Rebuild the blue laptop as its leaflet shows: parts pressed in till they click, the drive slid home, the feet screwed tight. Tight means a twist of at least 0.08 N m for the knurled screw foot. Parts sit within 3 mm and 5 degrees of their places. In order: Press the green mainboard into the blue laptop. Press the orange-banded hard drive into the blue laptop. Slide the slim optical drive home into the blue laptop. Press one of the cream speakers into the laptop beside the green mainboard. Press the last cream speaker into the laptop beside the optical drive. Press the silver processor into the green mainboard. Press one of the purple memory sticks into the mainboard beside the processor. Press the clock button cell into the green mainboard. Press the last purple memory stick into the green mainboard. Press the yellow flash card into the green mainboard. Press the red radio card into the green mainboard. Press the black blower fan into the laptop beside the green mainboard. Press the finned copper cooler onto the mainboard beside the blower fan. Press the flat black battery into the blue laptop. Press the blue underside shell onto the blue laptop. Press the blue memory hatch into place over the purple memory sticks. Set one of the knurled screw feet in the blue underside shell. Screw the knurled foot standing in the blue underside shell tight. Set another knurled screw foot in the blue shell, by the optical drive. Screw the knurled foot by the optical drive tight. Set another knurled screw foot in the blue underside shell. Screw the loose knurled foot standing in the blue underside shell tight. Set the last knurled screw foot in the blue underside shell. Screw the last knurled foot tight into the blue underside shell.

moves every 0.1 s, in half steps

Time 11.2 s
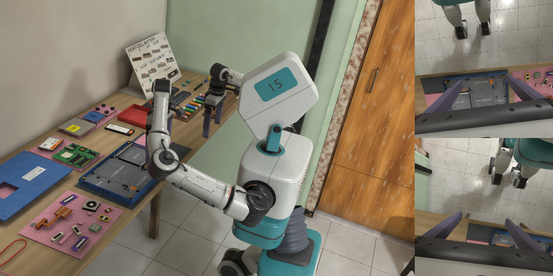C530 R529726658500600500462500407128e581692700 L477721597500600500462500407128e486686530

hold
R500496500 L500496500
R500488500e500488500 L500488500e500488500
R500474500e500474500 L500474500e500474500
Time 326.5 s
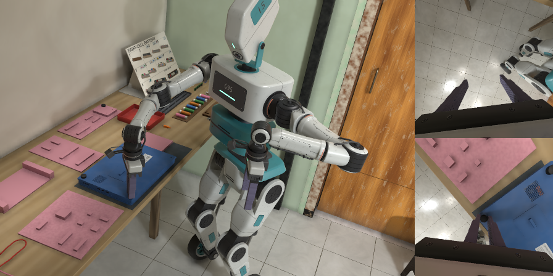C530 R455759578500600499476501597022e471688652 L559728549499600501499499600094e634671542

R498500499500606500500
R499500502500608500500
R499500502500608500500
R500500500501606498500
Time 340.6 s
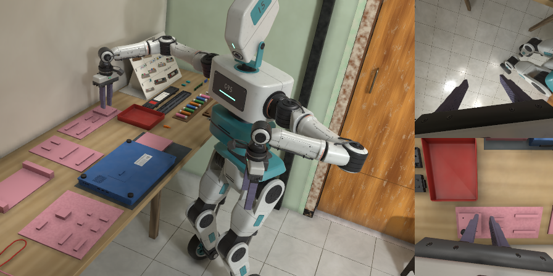C530 R400751738501600499447500415032e470674763 L559728549499600501499499600094e634671542

R466502603502484501500
R470508587501484502500
R474518563501488502500
R482528543502492501500
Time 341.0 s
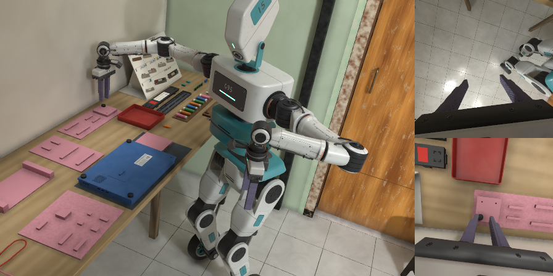C530 R394753758500600499457499410032e468676761 L559728549499600501499499600094e634671542

R492530521
R496524505
R498514499
hold
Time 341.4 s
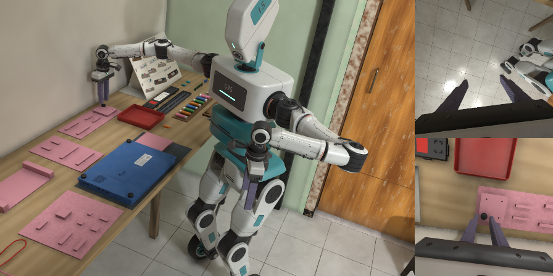C530 R392758761501600500458500409032e466678759 L559728549499600501499499600094e634671542

R500500500
hold
hold
hold
R500506500
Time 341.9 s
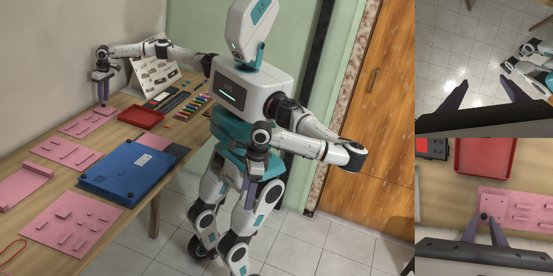C530 R392758761500600500458500409032e466678759 L559728549499600501499499600094e634671542

R500512500499500502500
R501518498
R500518500
R501518498
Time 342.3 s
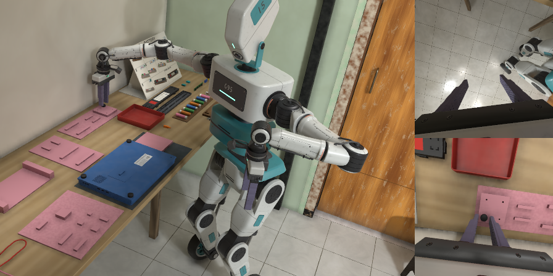C530 R392762761499600500458500409032e466678759 L559728549499600501499499600094e634671542

R500514500
R500508500
R500504500500500500478
hold
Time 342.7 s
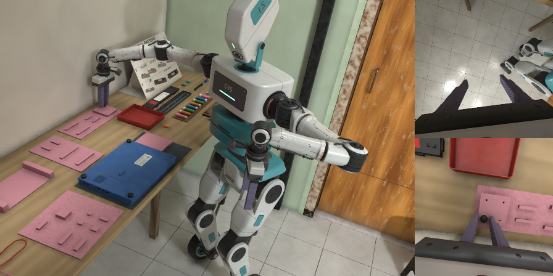C530 R392764760500600500458500409032e466679758 L559728549499600501499499600094e634671542

hold
hold
hold
hold
